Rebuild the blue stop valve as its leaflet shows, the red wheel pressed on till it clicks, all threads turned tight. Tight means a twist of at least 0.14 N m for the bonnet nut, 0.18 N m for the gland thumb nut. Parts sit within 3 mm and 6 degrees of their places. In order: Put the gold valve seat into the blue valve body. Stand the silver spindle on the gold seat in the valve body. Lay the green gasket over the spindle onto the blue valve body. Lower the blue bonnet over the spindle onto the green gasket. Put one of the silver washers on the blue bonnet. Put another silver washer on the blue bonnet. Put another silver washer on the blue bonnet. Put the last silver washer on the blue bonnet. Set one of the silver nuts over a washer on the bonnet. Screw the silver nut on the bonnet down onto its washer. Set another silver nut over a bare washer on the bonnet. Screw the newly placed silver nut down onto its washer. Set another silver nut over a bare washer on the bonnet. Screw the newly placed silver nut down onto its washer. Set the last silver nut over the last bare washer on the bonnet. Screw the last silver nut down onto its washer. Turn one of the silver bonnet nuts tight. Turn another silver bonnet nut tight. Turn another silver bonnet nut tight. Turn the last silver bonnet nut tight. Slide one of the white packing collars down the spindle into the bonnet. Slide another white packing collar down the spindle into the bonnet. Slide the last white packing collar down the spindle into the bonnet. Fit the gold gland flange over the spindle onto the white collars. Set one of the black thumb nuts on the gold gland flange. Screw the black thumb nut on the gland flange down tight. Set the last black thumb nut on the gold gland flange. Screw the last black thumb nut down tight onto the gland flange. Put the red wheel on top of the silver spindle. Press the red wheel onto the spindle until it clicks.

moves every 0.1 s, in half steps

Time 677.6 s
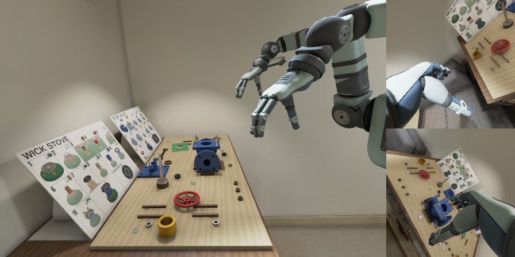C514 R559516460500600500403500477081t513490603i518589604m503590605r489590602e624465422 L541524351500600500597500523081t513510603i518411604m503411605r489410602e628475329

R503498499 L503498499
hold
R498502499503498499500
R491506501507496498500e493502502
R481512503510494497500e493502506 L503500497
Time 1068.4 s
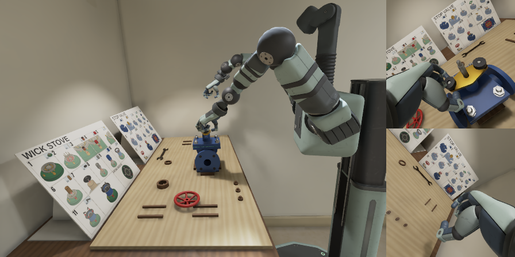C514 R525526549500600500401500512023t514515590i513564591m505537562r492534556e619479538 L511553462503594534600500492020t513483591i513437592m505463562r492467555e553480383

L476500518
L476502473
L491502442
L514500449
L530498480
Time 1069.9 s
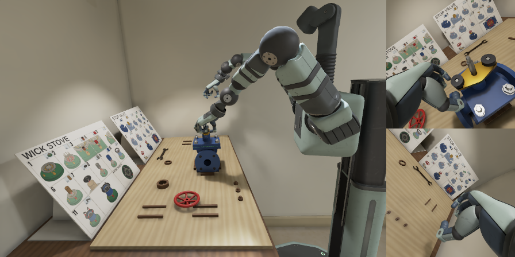C514 R526526549500600500401500512023t514515590i513564591m505537562r492534556e620479538 L509554457503594534600500492019t513483591i514439591m505463563r492467555e553480379

L502500522
L502498507
hold
hold
L502500484e493508484
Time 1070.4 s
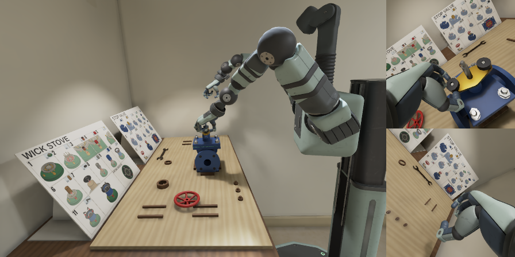C514 R526526549500600500401500512023t514515590i513564591m505537562r492534556e620479538 L509554459503594534600500492019t513483591i514439592m505463563r492467555e553480382

L503500471
L510498474
L516498491
L517498528
L509500553
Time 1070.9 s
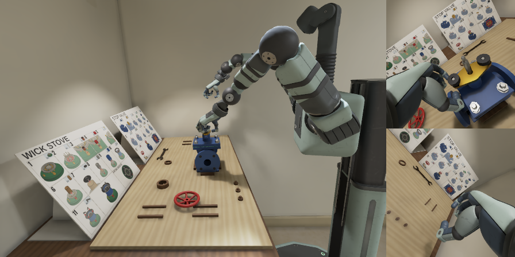C514 R526526549500600500401500512023t514515590i513564591m505537562r492534556e620479538 L511554459502594534600500492020t513483591i513437592m505463563r492467555e553480380

L489500545i500501500
L474500518
L476502473
L491500441
L514500448
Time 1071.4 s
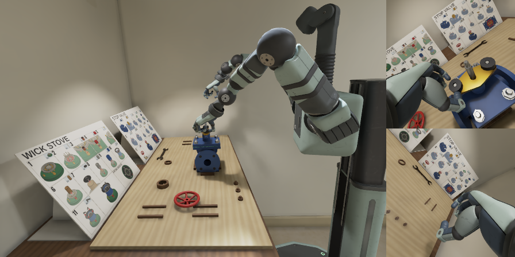C514 R526526550500600500401500512023t514515590i513564591m505537562r492534556e620479539 L508554456503594534600500492020t514484591i514439592m505463563r492467555e552481380

L528498479t498498499
L526500526
L512500556
L489500545
L474500516
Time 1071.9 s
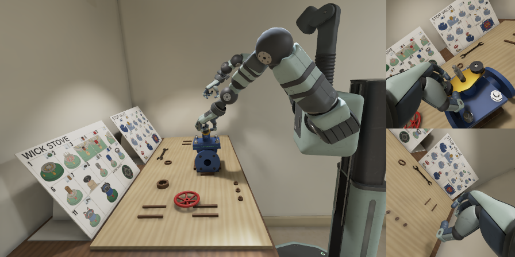C514 R526527550500600500401500512023t514515590i513564591m505537562r492534556e619479538 L509554463503594534600500492019t513483590i514438592m505463562r492467555e553479385

L477502471
L491500442
L512500449t499499500e503506456
L528498479e505500483
L527498524e502494529
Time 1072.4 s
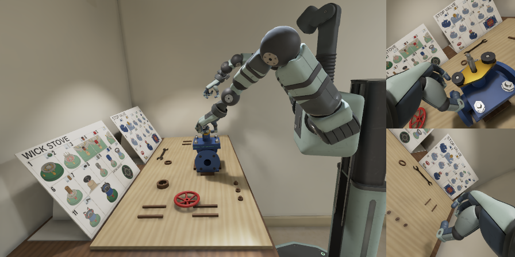C514 R526526549500600500401500512023t514515590i513564591m505537562r492534556e620479538 L511554456503594534600500492019t514483591i514439592m505463563r492467555e553480378

L513498555
L490500546
L474500516
L475502471
L491502442
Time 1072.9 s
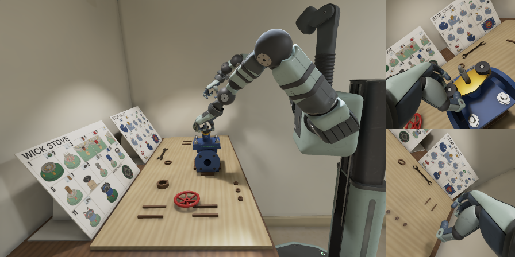C514 R526527550500600499401500512023t514515590i513564591m505537562r492534556e620479538 L507554460503594534600500491021t516484591i514439592m505463562r492467555e552481383

L514500449
L528498479
L526498526
L513498555
L489500545
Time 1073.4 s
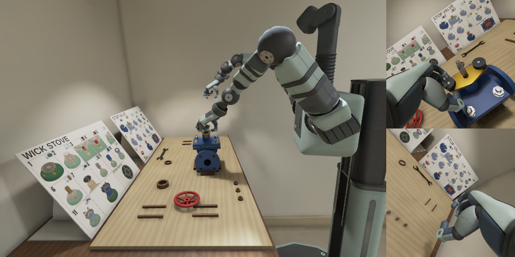C514 R526526549500600500401500512023t514515590i513564591m505537562r492534555e619479538 L511554462503594534600500492020t514483591i513437592m505463562r492467555e553479383

L474500516
L477502471
L491500442
L513500447
L529498477e505500483
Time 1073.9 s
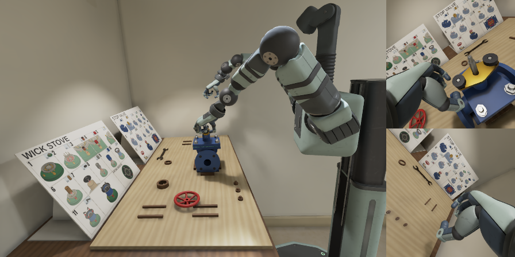C514 R526526549500600500401500512023t514515590i513564591m505537562r492534556e620479538 L509554455503594534600500492020t514483591i514439592m505463563r492467555e553480378

L526500526
L512500556
L489500545
L476500516
L477502471
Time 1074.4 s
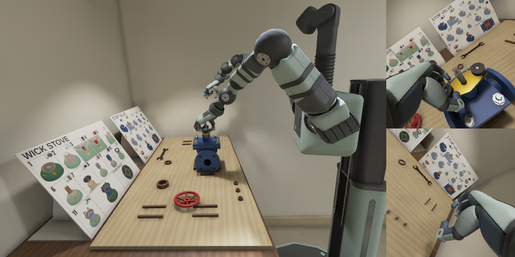C514 R526527550500600499401500512023t514515590i513564591m505537562r492534556e619479538 L508554463503594534600500492019t514483591i514439592m505463562r492467555e552480385

L489500440
L512500449
L530498480
L528498526
L515498555
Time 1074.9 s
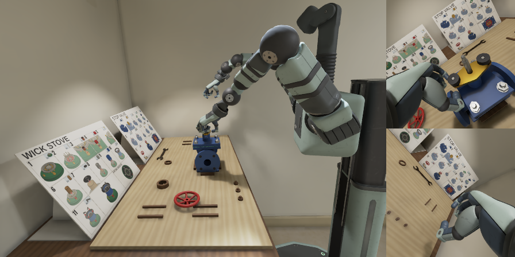C514 R526526549500600500401500512023t514515590i513564591m505537562r492534556e620479538 L511554458502594534600500492020t514483591i513437592m505463563r492467555e554479380

L497500544
L491500518
L489502485
L491502468
L495500474
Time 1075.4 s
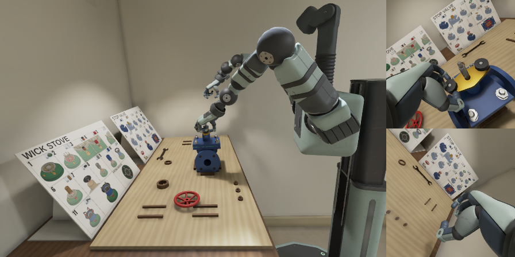C514 R526526549500600500401500512023t514515590i513564591m505537562r492534556e620479538 L509554460503594534600500492019t514483591i514439592m505463562r492467555e553480383

hold
hold
hold
hold
hold
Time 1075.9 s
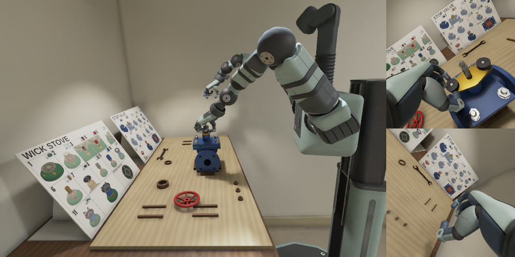C514 R526526549500600500401500512023t514515590i513564591m505537562r492534556e620479538 L509554459503594534600500492019t514483591i514439592m505463563r492467555e553480382

L501498496500484500500i500499500
L503498497500470500500
L504498500499466502500
L504498500499466502500e505494547
L503498499500466500500
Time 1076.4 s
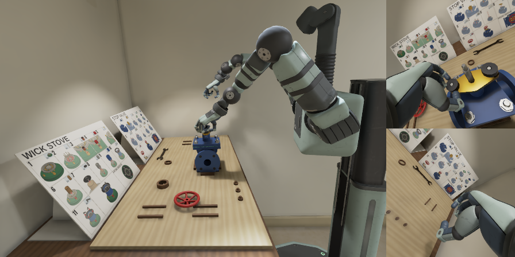C514 R526526549500600500401500512023t514515590i513564591m505537562r492534556e620479538 L509554459493594533598500519019t514482591i514438592m505463563r492467555e555477391

L501500496500466500500
L501500496502466501500
L503500497500468500500t500501500
L503498499500480500500
hold
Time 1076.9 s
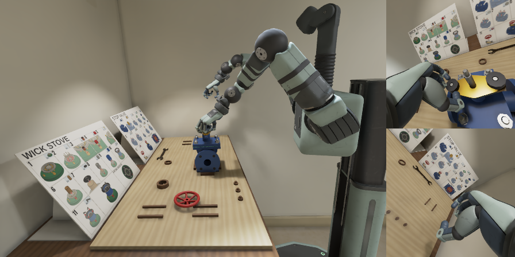C514 R526526550500600500401500512023t514515590i513564591m505537562r492534556e620479538 L509554459485594531590500543020t514483591i514438592m505463563r492467555e558476402

hold
hold
hold
L501500498t500498500i500502500
R503498499 L503502499t501495500i501505500
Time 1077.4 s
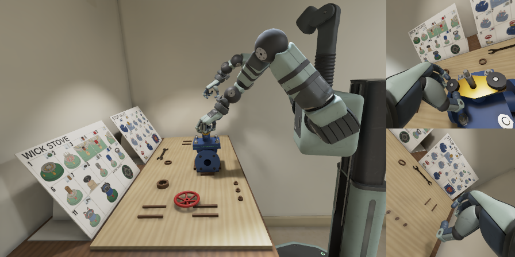C514 R526526549500600500401500512023t514515590i513564591m505537562r492534556e620479538 L509554459485594531591500543019t514482591i514439592m505463563r492467555e558476402

L503502499499502502500i501505500
L501500498499504502500t500497500i501505500
L501500498500506500500t499502500i500505500
L501500498501508498500i500501500
L501500498500512500500t501489496i502512494m500500499r500500499
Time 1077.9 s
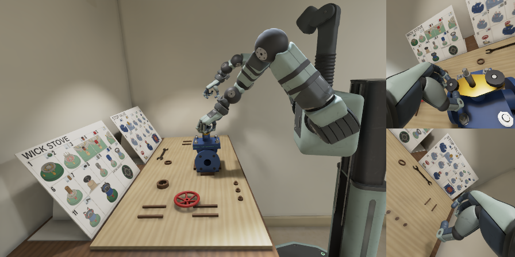C514 R526526549500600500401500512023t514515590i513564591m505537562r492534556e620479538 L509554459487594532593500537016t514482591i514444592m505463562r492467555e557476401

L501500498500518500500t503476489i505521486m500500497r500500498
L501500498500526500500t504469482i506526478r500500497
L501498498500532500500t504471483i506525480m500500497
L501496496500534500500t504470482i506526480m500500497r500500498
L501496498500534500500r500500498
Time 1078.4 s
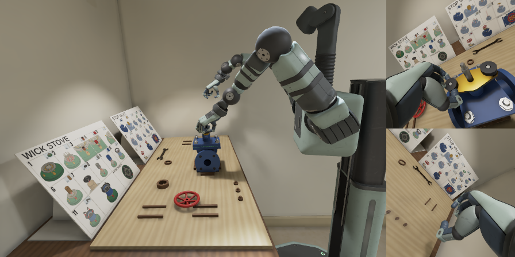C514 R526526549500600500401500512023t514515590i513564591m505537562r492534555e620479538 L509555460496594533599500511010t514476590i515446590m505463558r492466552e555477391

L501498498502534501500t504471482m500500497r500500498
L499498497502536501500r500500498
L498498499500536500500
L500498500500534500500i507528479m500500498r500499498
L500498500501534498500
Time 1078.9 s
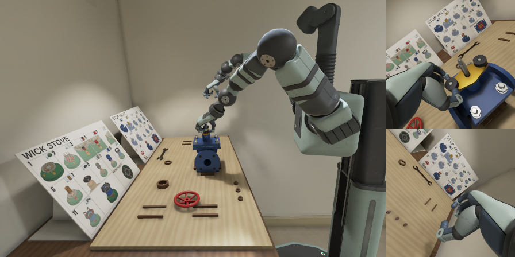C514 R526526549500600500401500512023t514515590i513564591m505537562r492534556e620479538 L509554459507594533598501479009t516476591i515445591m505463555r492466549e552481379

L500498500501536498500
L500500500500536500500t502472480m500499498r500499499
L501500503500536500500
L501498503500536500500
L501498503500536500500
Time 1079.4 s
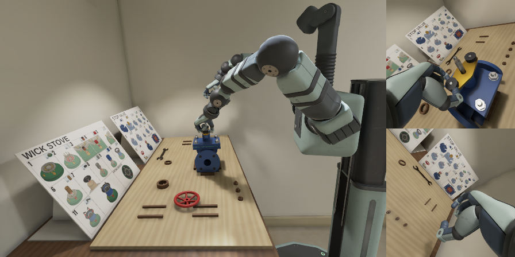C514 R526526549500600500401500512023t514515590i513564591m505537562r492534556e620479538 L509554459517594529585500448010t517476591i515445591m505462552r492465547e549487371

L501500503500536500500r499499499
L503498503501534498500e484522491
L503498503501522498500
hold
hold
hold
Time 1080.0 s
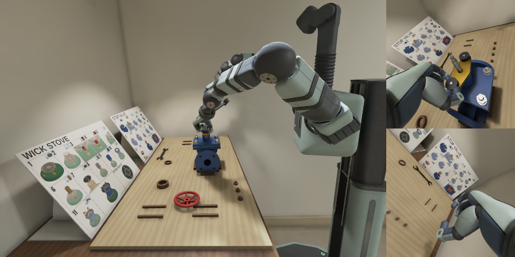C514 R526526549500600500401500512023t514515590i513564591m505537562r492534556e620479538 L509554459523594525574500433009t519476591i515446590m505462552r491464547e547490369

L503498503498516499500t499473479
L503498503498532499500
L505498504500538500500
L505498504500536500500
L505498504500524500500
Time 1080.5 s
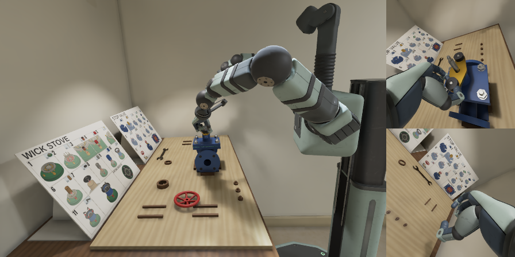C514 R525526549500600500401500512023t514515590i513564591m505537562r492534556e620479539 L509555459528594519556500417009t521475591i515446590m505462552r491464547e545492370

Lt496473478i506528481
hold
hold
L506496502499488497500t498475485i505523487
L506496502498474499500t498491496i502509497
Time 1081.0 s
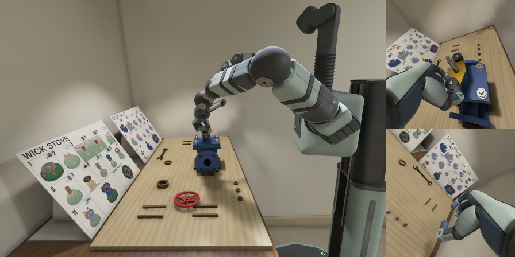C514 R526526549500600500401500512023t514515590i513564591m505537562r492534555e620479539 L509555459528594519556500417009t520475591i515446590m505462552r491464547e545492370

L506496502500468500500t501500500i500501500
L506496502500466500500t501500499i500500499
L506498500500470500500t501500499i500500499
L506498500498476499500i500500499
L504496501498486499500t501501499i500498499
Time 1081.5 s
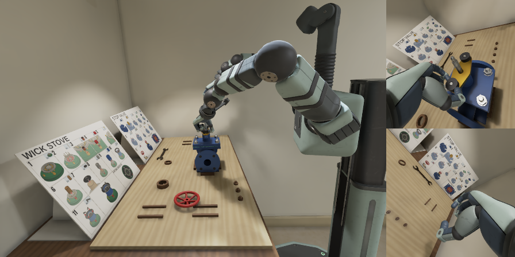C514 R526526549500600500401500512023t514515590i513564591m505537562r492534556e620479539 L509554459522594526577500436014t520479592i514443591m505462552r491464547e547489369

Lt498506499i499494500m500501503r500501502
Lt495509499i499491500m500502506r501502505
Lt494506499i499494501m500501507r501502506
Lt496501500i500499501m500500506r500501505
L502490494t498499500m500500504r500500504
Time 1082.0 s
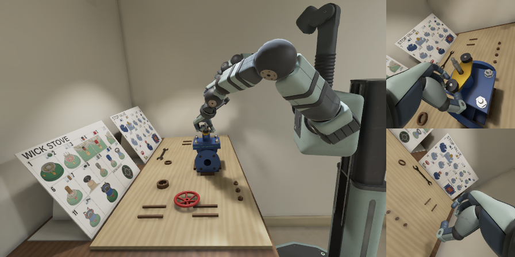C514 R526526549500600500401500512023t514515590i513564591m505537562r492534556e620479539 L509554460521594526578500437024t515486591i513436591m505464559r492466552e548489370

L501478492i500501500r500500503
L501474492t499499500m500500502
L501480492
L500488494
hold
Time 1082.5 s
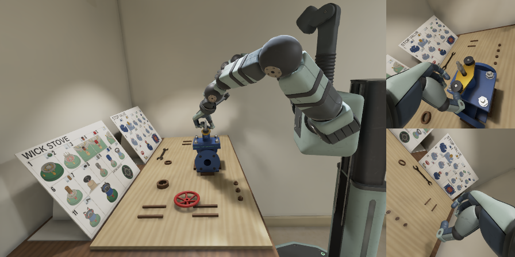C514 R526526549500600500401500512023t514515590i513564591m505537562r492534555e620479539 L509549458521594526578500437022t514485591i514437591m505464562r492466555e550487368

hold
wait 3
Lt500501503i499497505
Lt500508510i498489511
Lt502518513i499480512
Lt500522509i501479507
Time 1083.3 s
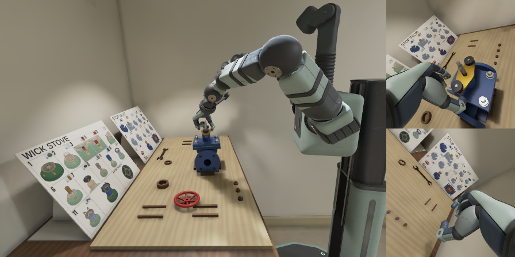C514 R526526549500600500401500512023t514515590i513564591m505537562r492534556e620479539 L509549458521594526578500437042t515497603i512420604m505464563r492466555e550487368

Lt499517503i501487502
Li501495500
Lt498504499i500499500
hold
Lt500501500
Lt500501500
L501496496t500494501i500501500
L499482487t500490501i500504501
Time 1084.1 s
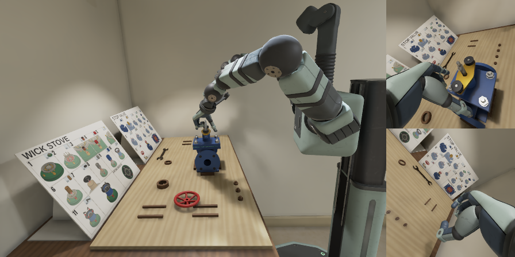C514 R526526549500600500401500512023t514515590i513564591m505537562r492534556e620479539 L509549458521594526578500437059t512509604i513412604m505464563r492466555e550487368

L493474474500498500500t500489501i500508501
L486494454497488503500t500489500i500510501
L480526432490478503500t500490500i500511501e507510471
L474552414486468503500t500489500i500510500
L467566403483462504500t500493500i500511500
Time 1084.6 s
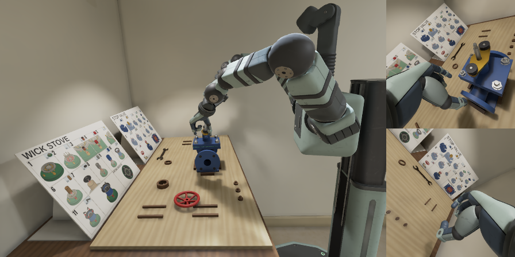C514 R526526549500600500401500512023t514515590i513564591m505537562r492534556e620479538 L504552443516596523587498450035t513492605i513426606m505464563r492466555e553488361

L465572398483462506500t500494500i500511500
L468572397483462506500i500505500
L468572397483460506500i500505500
L466572401483460506500t500497500
L467570403483462506500t500496499i500506499e479526498
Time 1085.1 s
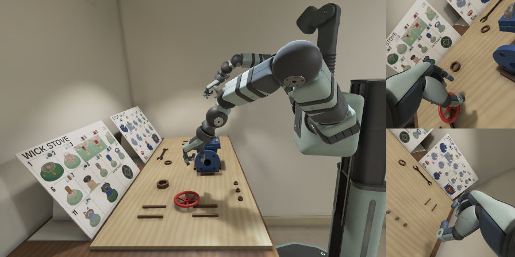C514 R526526549500600500401500512023t514515590i513564591m505537562r492534556e620479538 L494572415505599511599497486024t512486605i513437605m505464563r492466555e552493355

L470564408483464504500t501480496i502521495m500500498r500500498e478526502
L476552426486472503500t500499500i500499500m500500499r500501500e480520507
L483536446490480504500m500500501r500500501e484516509
L491520468495488502500i499489502m500500501r500500501
L497510486497494501500
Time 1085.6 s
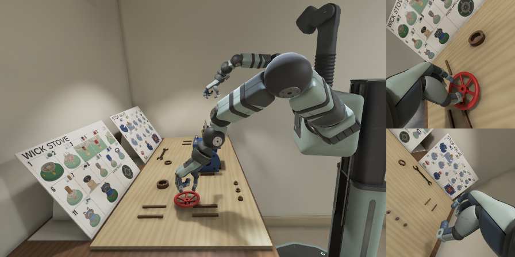C514 R526526549500600500401500512023t514515590i513564591m505537562r492534556e620479538 L487585397501600501600499510019t513482604i513438605m505464562r492466555e548498355

hold
L503498499
hold
hold
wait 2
L501498503
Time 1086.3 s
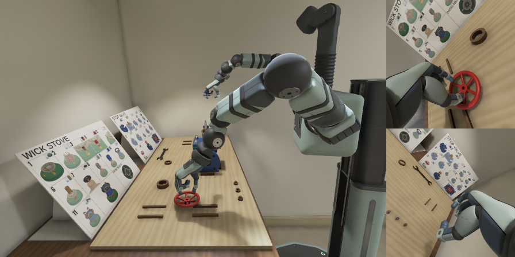C514 R526526549500600500401500512023t514515590i513564591m505537562r492534556e620479538 L487586396500600500599500511021t512484604i513438605m505464562r492466555e548498355

hold
hold
hold
L501512498
L499528497500498500500
L499534497498498499500
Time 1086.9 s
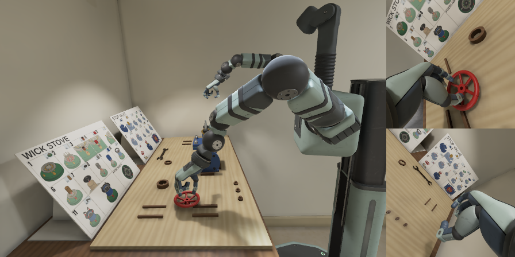C514 R526526549500600500401500512023t514515590i513564591m505537562r492534556e620479538 L487589396500600501599500511021t512484604i513438605m505464562r492466555e547499356

L499532497
L500524500
L503516499
L503506499
hold
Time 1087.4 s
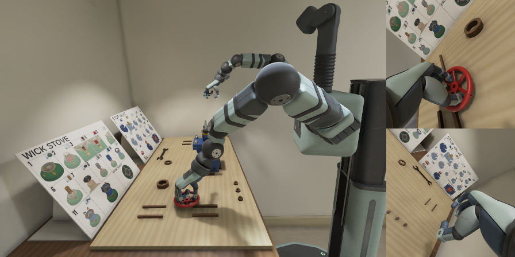C514 R526526549500600500401500512023t514515590i513564591m505537562r492534556e620479538 L486595396501600500599500512020t512484604i513438605m505464562r492466555e544502358

hold
hold
Lt500496500i500503500
Lt500495500i500505500
Lt500495500
Lt500496500i500505500
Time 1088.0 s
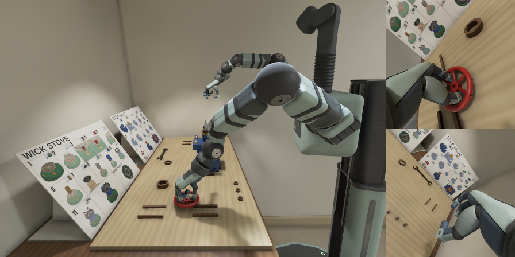C514 R526526549500600500401500512023t514515590i513564591m505537562r492534556e620479538 L486595396500600500599500512015t513480604i513441605m505464562r492466555e544502358

Lt500496500i500505500
Lt500501500i500506500
Lt500495499i500506499
Lt501488497i502512496m500500498r500500498
Lt502482494i503515494m500500497
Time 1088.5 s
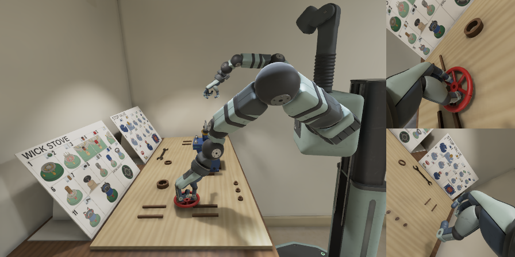C514 R526526549500600500401500512023t514515590i513564591m505537562r492534556e620479538 L486595396500600500599500512011t513478604i513445605m505464562r492466555e544502358

Lr500500497
Lt502483495i502515495m500500497
Lm500500497r500500498
Lr500500498
Lm500500497r500500498
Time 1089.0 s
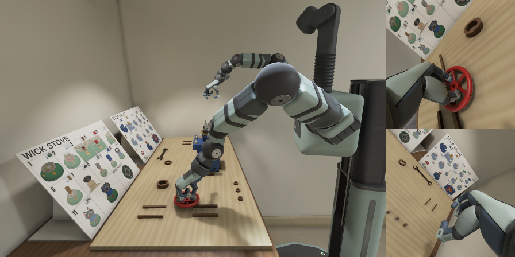C514 R526526549500600500401500512023t514515590i513564591m505537562r492534556e620479538 L486595396501600500599499512009t513476604i514446605m505463557r492466551e544502358

hold
L503490499t501484495m500500498r500500498
L503476499m500500498r500500498
L502462501
L502454501
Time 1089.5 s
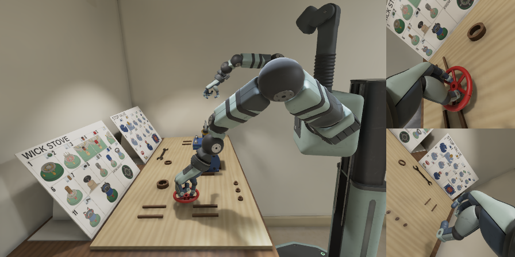C514 R526526549500600500401500512023t514515590i513564591m505537562r492534556e620479538 L486589396500600500599500512009t512476604i514446605m505463554r492466549e546500357

L502446501499504502500m500499499r500499499
L502438501500510500500
L502428505500518500500
L506418513500526500500e533482477
L510420528500530500500r500499499
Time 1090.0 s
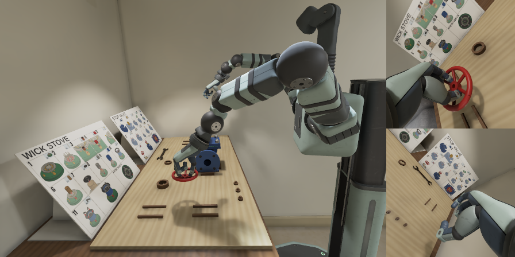C514 R526526549500600500401500512023t514515590i513564591m505537562r492534556e620479538 L487570398500600500600500496009t512476604i513446605m505462553r492465548e554494353

L512434546500530500500
L515448560500532500500
L516456569500534500500
L518458574501534498500
L520458579501534498500
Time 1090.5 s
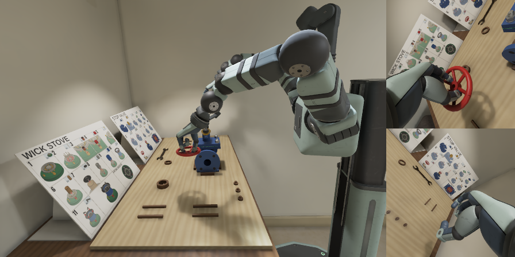C514 R526526549500600500401500512023t514515590i513564591m505537562r492534556e620480538 L491557416501600499594499465009t512476604i513446605m505462553r492464547e557488356

L523460582502534501500
L522462584502534501500
L522460584500532500500t503484495
L522462584500532500500
L522462584500532500500
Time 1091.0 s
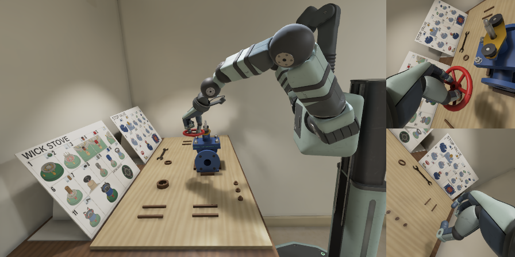C514 R526526549500600500401500512023t514515590i513564591m505537562r492534556e620479538 L496547440500600499578499437009t513476604i513446605m505462553r492464547e556482368

L521460582500532500500e488492547
L521460582502532501500
L521462582503532499500
L521462582501532498500
L521464577500530500500
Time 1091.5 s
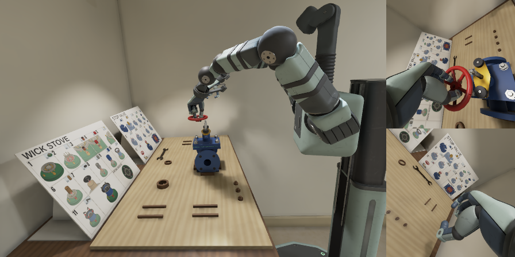C514 R526526549500600500401500512023t514515590i513564591m505537562r492534556e620479538 L502536463501600499555499417009t514476604i513446605m505462553r492464547e553479382

L517470565502526501500
L514478546502520501500
L509484527500512500500
L506490513500506500500
L504494506
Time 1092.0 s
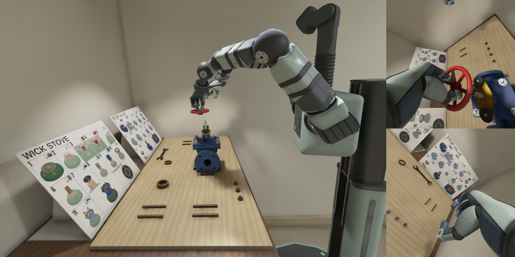C514 R526526549500600500401500512023t514515590i513564591m505537562r492534556e620479538 L504532473500600499544499410009t514476604i513446605m505462553r492464547e553479391

L502496501502502501500
hold
hold
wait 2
L502500494
hold
